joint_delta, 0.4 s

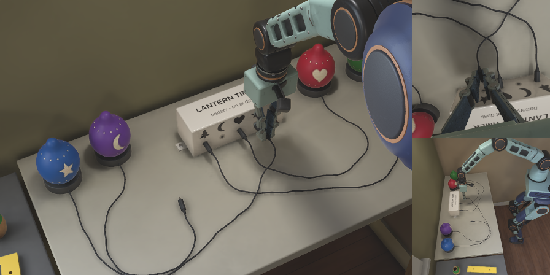R joints -12 61 1 74 -1 43 -7, 634 133 60, 5 2 -100, -33 94 0, 10. Torso joints 375. Base. Camera -324 402 1133, 66 -9 -74, -18 -98 -3

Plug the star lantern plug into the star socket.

R495536491447506513526490 B500500500
